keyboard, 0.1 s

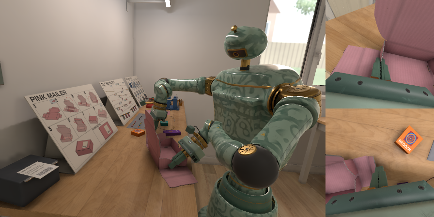R -31 323 821, -18 98 -4, -30 -2 95, 0. L 50 360 580, -76 61 -24, -31 -1 95, 1. Base. Camera 377, 1 24 97, 100 -5 0

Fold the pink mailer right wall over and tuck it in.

R> a5 f7 w12 z5 L> x1
